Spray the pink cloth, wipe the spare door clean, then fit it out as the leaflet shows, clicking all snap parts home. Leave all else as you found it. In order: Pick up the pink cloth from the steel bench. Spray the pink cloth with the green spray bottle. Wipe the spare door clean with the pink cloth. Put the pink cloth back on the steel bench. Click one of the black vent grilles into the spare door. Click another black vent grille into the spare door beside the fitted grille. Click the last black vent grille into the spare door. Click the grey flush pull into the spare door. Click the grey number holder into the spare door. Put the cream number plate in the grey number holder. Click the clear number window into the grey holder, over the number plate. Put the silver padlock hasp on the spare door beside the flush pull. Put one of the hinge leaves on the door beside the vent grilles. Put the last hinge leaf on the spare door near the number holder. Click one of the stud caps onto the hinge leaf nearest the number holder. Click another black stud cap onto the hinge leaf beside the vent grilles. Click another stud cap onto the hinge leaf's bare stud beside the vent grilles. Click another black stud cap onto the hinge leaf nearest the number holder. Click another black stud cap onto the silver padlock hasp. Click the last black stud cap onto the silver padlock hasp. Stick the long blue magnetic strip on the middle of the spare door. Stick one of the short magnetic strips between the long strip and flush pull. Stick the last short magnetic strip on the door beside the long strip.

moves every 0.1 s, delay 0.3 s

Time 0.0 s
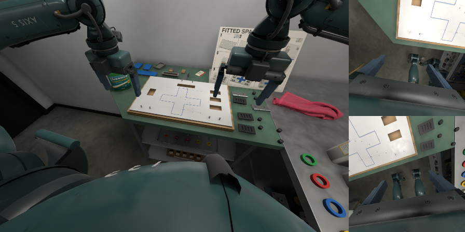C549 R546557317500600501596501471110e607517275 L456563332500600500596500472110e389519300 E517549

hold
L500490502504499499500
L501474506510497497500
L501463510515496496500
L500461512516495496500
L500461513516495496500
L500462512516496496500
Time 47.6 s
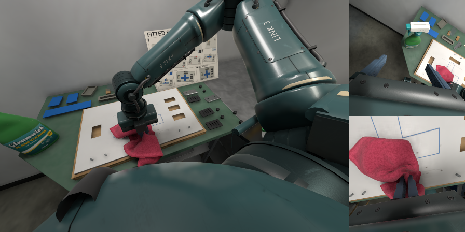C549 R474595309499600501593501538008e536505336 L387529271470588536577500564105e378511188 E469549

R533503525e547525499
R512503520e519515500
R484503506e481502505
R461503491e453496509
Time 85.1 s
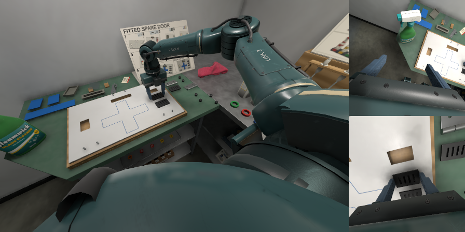C549 R476598370501600500585499552065e544526342 L387529271470588536577500564105e378511188 E469549

hold
hold
R500497500
R500493500
R500492500500500500473
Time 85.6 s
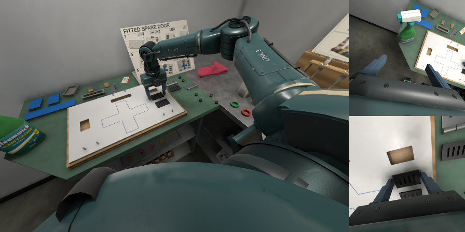C549 R476598369502600500585499552074e543526342 L387529271470588536577500564105e378511187 E469549

hold
hold
hold
hold
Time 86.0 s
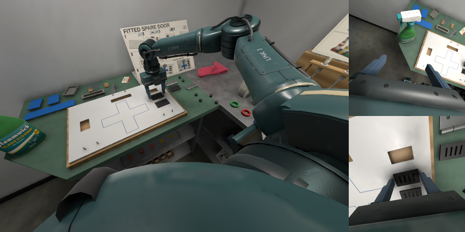C549 R476596369502600500585499552060e543525342 L387529271470588536577500564105e378511188 E469549

hold
R500502500500500501500
R500506500500500502500
R501506500
hold
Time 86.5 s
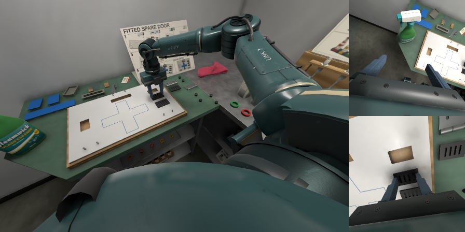C549 R476596369502600500585499552047e543525342 L387529271470588536577500564105e378511188 E469549

hold
hold
R501507500
R501510500
R501513500
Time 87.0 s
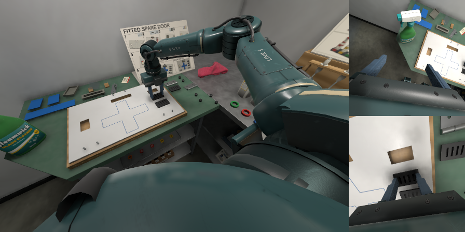C549 R476597370499600500585500552047e545525342 L387529271470588536577500564105e378511188 E469549

R501516500
R501517500
hold
hold
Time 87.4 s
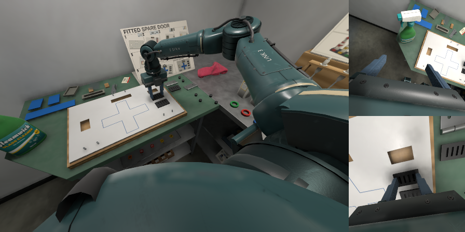C549 R476598370499600501585500552047e544526343 L387529271470588536577500564105e378511188 E469549

R501501500
R501488501499501499504
R502481503500508500500
R505481505501515501500
R507489507500518500500
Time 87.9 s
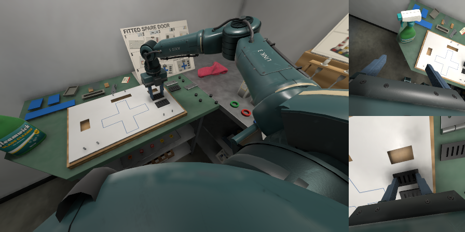C549 R477597369500600500586500552047e545526342 L387529271470588536577500564105e378511187 E469549

R508493509500518500500
R508494509500518500500e503494499
R509494510500519500500
R510495511500519500500
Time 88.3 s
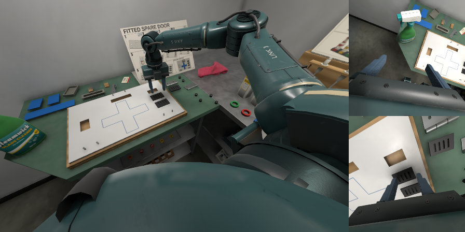C549 R479591372500600500594500533051e546523341 L387529271470588536577501564105e378511187 E469549

R510497511500518500500
R510497510500518500500
R510497510500518499500
R509497511500518499500
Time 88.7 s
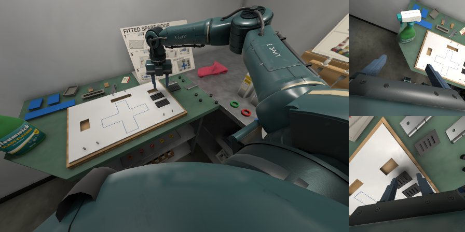C549 R483588376499600500600501506051e548521341 L387529271470588536577500564105e378511188 E469549

R509498511500518500500
R510498511500518500500
R510498511500518500500
R510499510501519500500
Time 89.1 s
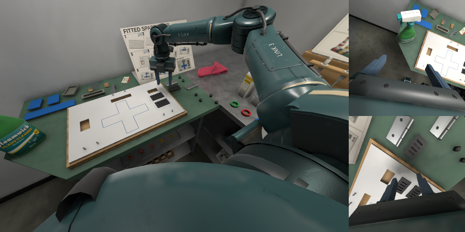C549 R487587381500600500597500476051e550521341 L387529271470588536577500564105e378511188 E469549

R510500510501519500500
R510499511500518500500e501497499
R510500511500518500500
R509500511500518500500
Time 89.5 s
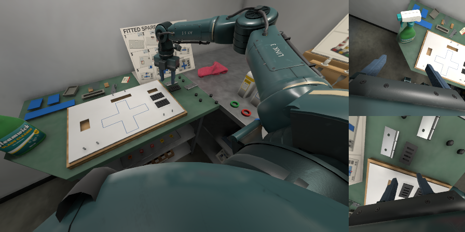C549 R491586385500600500588500453051e551521341 L387529271470588536577500564105e378511188 E469549

R510501510500518500500
R510502510500518500500
R510504510500518499500
R508506509500518499500
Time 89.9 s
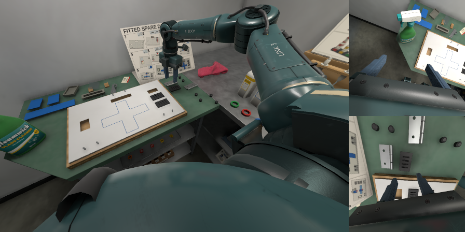C549 R495586390499600500573500431051e551521341 L387529271470588536577500564105e378511188 E469549

R506509508500517500500
R504512504501511500500
R502513501
R500508500500500500500
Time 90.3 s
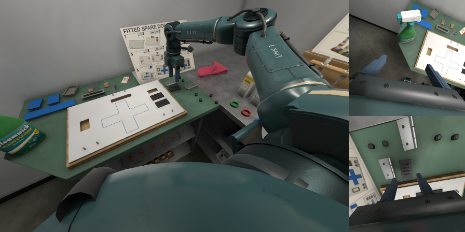C549 R499588394500600500552500414051e551522341 L387529271470588536577500564105e378511188 E469549

hold
hold
hold
hold
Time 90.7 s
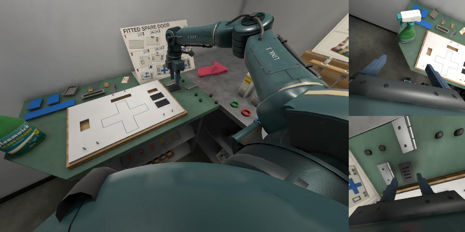C549 R499592395500600500546500411051e551524342 L387529271470588536577500564105e378511188 E469549

R500513500
R500525500
R500527500
R500518500
R500510499
R500506500
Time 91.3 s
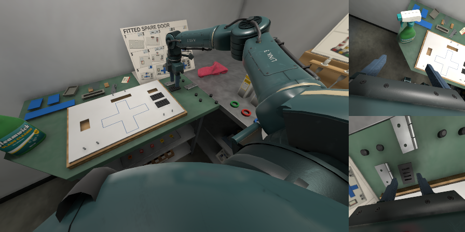C549 R499597395500600500546500411051e551527342 L387529271470588536577500564105e378511188 E469549

R500503500
hold
R500500500
R500500500500500500475
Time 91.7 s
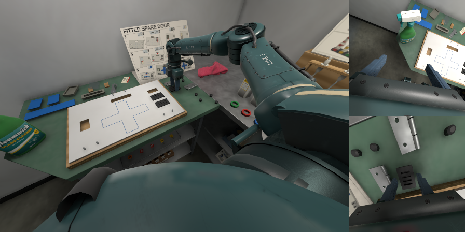C549 R499603395500600500546500411051e550529342 L387529271470588536577500564105e378511188 E469549

hold
R500500500
hold
hold
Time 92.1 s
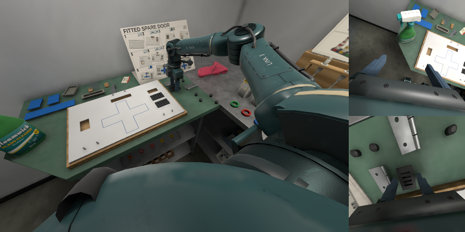C549 R499603395500600500546500411049e550529342 L387529271470588536577500564105e378511188 E469549

hold
R500491500
R498481500
R489469497500499500500
R477462492500497500500e488479497
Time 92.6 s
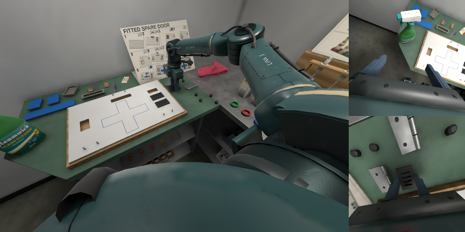C549 R499603395500600500546500411039e550529342 L387529271470588536577500564105e378511188 E469549

R465465487500497500500
R457476484500497500500
R453492483500497500500
R457503485500497500500
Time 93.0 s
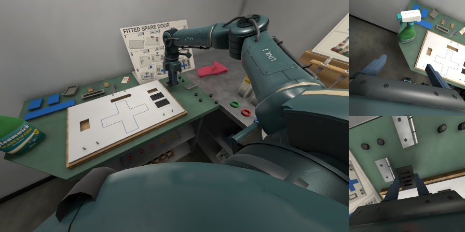C549 R495591393499600500548500412039e548524342 L387529271470588536577501564105e378511187 E469549

R473511490
R491512497
R500509501
hold
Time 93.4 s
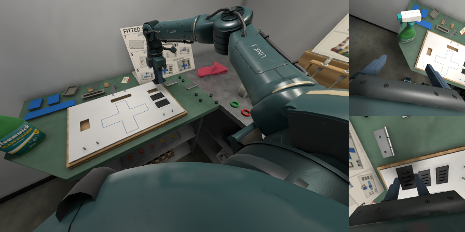C549 R475587385500600500552500415039e533522340 L387529271470588536577501564105e378511188 E469549

R500500500
hold
hold
hold
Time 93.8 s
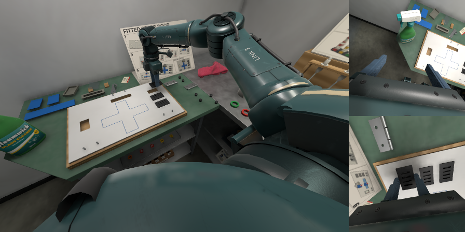C549 R474590385500600500552500415039e533524340 L387529271470588536577501564105e378511187 E469549

R494502496
R488504493
R486509492
R489512494
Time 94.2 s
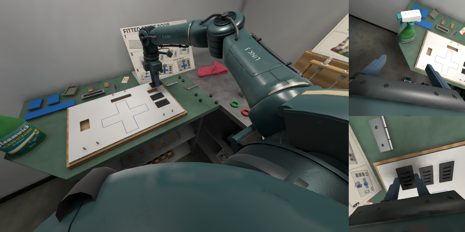C549 R474590385499600500552500415039e533524340 L387529271470588536577500564105e378511188 E469549

R494512496
R498509498
R500507499
R500507500
